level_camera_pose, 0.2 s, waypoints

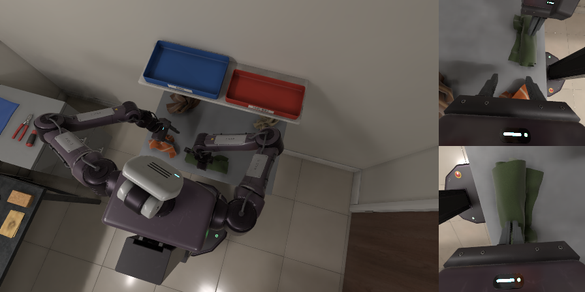R -71 1236 269, 1 100 3, 29 -3 96, 4. L -231 1168 383, 54 82 -17, -29 -1 -96, 60. Base. Camera 2041, 0 96 28, 100 0 0
R482809317501600503529497596004 L442792346554582483471499404060 B500500500

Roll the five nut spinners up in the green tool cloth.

R483809319501600503529497596007
